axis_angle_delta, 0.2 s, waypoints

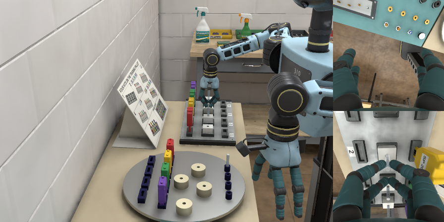R 231 -552 106, 2 -4 -100, 96 -27 3, 4, tips 19 -11 131, 19 9 131, -19 6 130, -19 -6 130. L 358 442 338, 0 0 -100, 0 -100 0, 112, tips 19 66 131, 19 -66 131, -19 -66 131, -19 66 131. Base. Camera 688 1088 843, -14 -90 -42, -99 16 -2

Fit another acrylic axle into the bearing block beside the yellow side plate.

right position: 0.0 0.0 -0.7; gripper: 0.0; thumb: 0.0 0.4 -0.2; index: 0.0 -0.7 -0.3; middle: 0.0 -0.5 -0.2; ring: 0.0 0.5 -0.2
left rotation: -0.18 0.98 0.02 0.1
base: 0.0 0.0 0.0
